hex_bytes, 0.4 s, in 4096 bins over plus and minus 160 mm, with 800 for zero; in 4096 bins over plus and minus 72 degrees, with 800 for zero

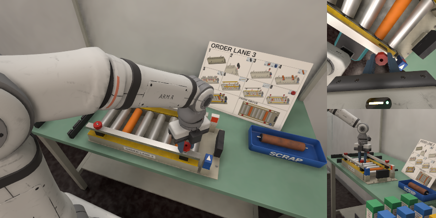R 78 495 324, 0 100 0, 92 0 39, 29. Base. Camera 616, 1 71 71, 100 -1 0

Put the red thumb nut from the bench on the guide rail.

8027FE877800800800FFB800800800
